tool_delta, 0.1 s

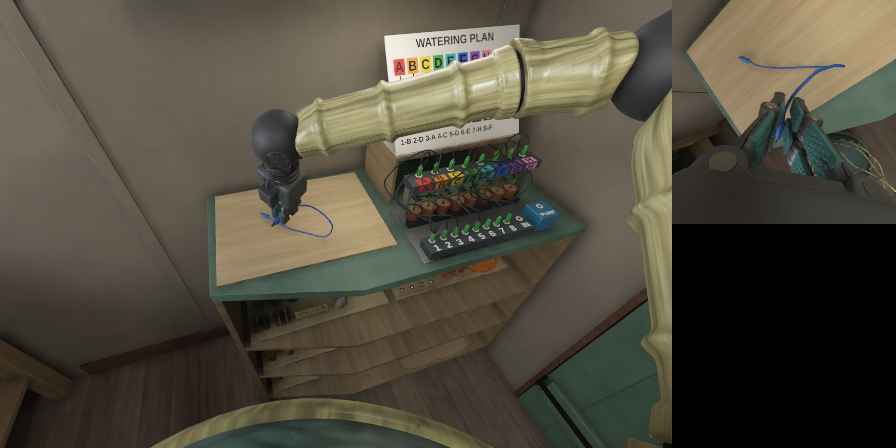R -113 447 503, -11 94 34, 79 29 -54, 10. Base. Camera 1508, 0 70 72, 100 0 0

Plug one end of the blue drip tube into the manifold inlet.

R513513469508503483490 B500500500
